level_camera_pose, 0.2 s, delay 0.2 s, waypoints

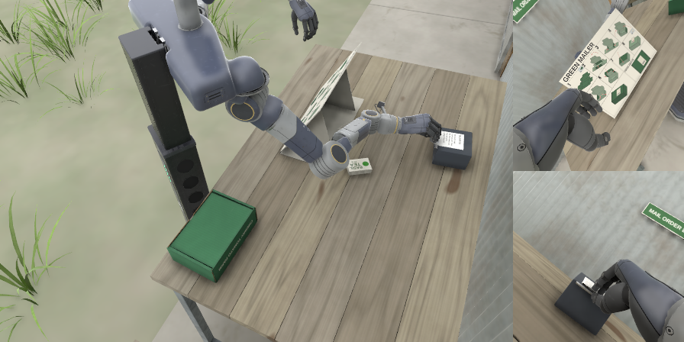R 536 1015 983, 72 69 -10, 69 -72 -9, 0, tips 15 40 123, 21 54 126, 4 53 125, -12 50 122, -28 50 109. L 107 860 1432, 0 100 0, -59 0 81, 42, tips 15 -18 125, 21 -75 125, 4 -76 125, -13 -76 121, -27 -78 109. Base. Camera 1922, -7 76 64, 100 9 0
R634754496572569490569428491000t500500500i500500500m500500500r500500500l500500500 L527715608500600500441500581042t500500500i500500500m500500500r500500500l500500500 B500500500

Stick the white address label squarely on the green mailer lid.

R635744496571570491569428491000t501512496i500490496m500495498r500497499
